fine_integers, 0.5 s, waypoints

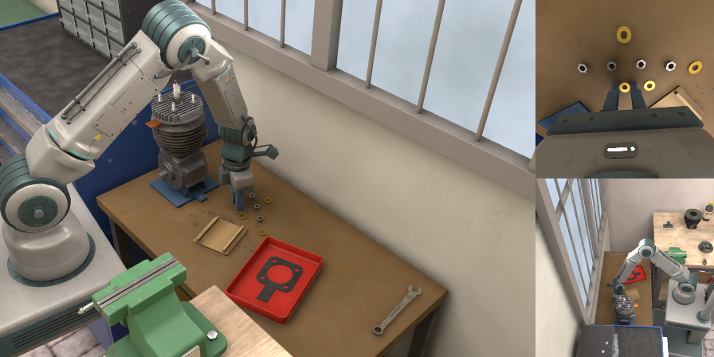R 524 58 12, 0 1 -100, -25 -97 -1, 20. Base. Camera -38 -881 943, 45 65 -61, 83 -56 2
52416,5775,1213,-31091,4023,38,1960,0,0,0

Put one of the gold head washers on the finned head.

52424,5783,5925,-31230,2834,76,1743,-1,0,3
